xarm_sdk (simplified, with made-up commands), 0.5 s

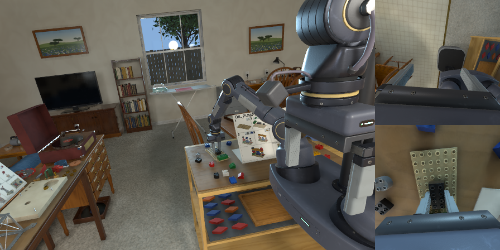R 247 -677 39, 0 0 -100, -98 -18 0, 30. L 353 271 463, 0 0 -100, 0 -100 0, 110. Base. Camera 573 503 661, -12 -94 -33, -98 16 -11
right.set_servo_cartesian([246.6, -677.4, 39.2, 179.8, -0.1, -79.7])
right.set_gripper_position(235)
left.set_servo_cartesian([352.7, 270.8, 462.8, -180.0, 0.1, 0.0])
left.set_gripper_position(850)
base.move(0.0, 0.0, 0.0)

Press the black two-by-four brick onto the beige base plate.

right.set_servo_cartesian([246.3, -676.2, 24.3, 179.8, -0.2, -79.7])
right.set_gripper_position(2)
left.set_servo_cartesian([352.2, 272.2, 462.6, -180.0, 0.1, 0.0])
